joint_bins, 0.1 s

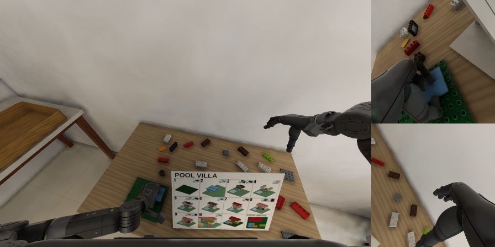R joints -2 66 19 126 71 -81 13, 367 -368 326, 0 0 -100, 96 26 0, 96, tips 15 -12 123, 21 106 124, 4 106 125, -13 107 122, -28 104 102. L joints 10 51 -77 124 -17 -62 78, 226 150 10, 0 0 -100, -98 22 0, 16, tips 16 -25 107, 18 -67 109, 7 -45 63, -10 -43 56, -22 -41 51. Torso joints 373. Base. Head 0 47. Camera 70 -1 725, 68 0 -73, 0 -100 0

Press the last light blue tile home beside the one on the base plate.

128 128 128 128 128 128 128 255 128 128 128 128 128 128 128 128 128 128 128 128 128 128 128 128 128 128 129 128 128 128 39 128 133 130 128 122 130 128 128 128 128 128 128 128 128 128 128 128 128 128 128 128
